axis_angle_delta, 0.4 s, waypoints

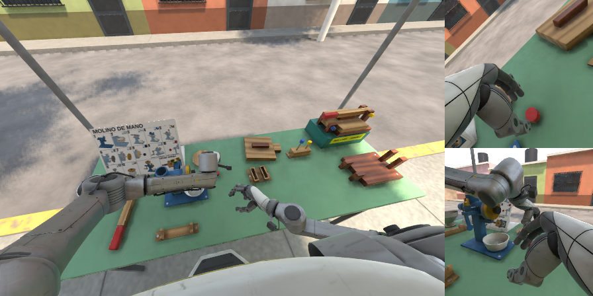R 363 -122 122, 17 67 -72, 93 13 34, 46, tips 13 19 134, 26 82 135, 7 82 136, -11 43 71. L 581 -76 74, -1 0 -100, -96 27 1, 46, tips 14 -20 134, 26 -82 135, 7 -82 135, -11 -43 71. Base. Head -12 49. Camera 131 -19 760, 64 -13 -75, -20 -98 0

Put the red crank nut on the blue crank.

right position: 0.0 0.1 0.0; gripper: 4.6; thumb: 0.0 0.0 0.0; ring: 0.0 0.1 0.0
left position: 0.2 0.0 -2.2; rotation: -0.09 -0.75 0.65 0.7; gripper: 4.6; thumb: 0.0 0.1 0.0; middle: 0.0 0.0 0.0; ring: 0.0 0.0 0.0
base: 0.0 0.0 0.0
head: 0.1 0.1
